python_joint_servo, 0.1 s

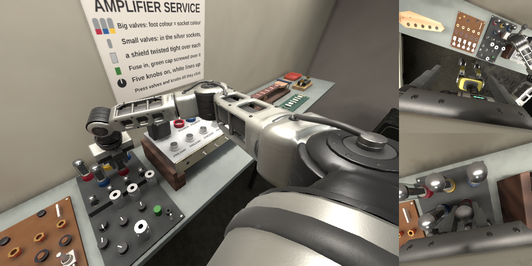R joints 81 30 -92 82 70 -74 61, 559 -146 76, 26 -2 -96, -10 -100 0, 32. L joints 165 9 -144 56 162 -115 26, 373 155 578, 0 0 -100, 0 -100 0, 110. Torso joints 485. Base. Head -48 38. Camera 98 -64 497, 53 -59 -61, -74 -67 0
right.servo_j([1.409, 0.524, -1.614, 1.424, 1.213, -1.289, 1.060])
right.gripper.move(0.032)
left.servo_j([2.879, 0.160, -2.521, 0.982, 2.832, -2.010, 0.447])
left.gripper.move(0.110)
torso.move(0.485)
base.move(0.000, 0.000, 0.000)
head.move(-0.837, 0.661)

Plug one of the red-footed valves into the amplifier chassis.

right.servo_j([1.430, 0.530, -1.600, 1.439, 1.228, -1.317, 1.058])
right.gripper.move(0.000)
left.servo_j([2.880, 0.161, -2.521, 0.983, 2.832, -2.010, 0.448])
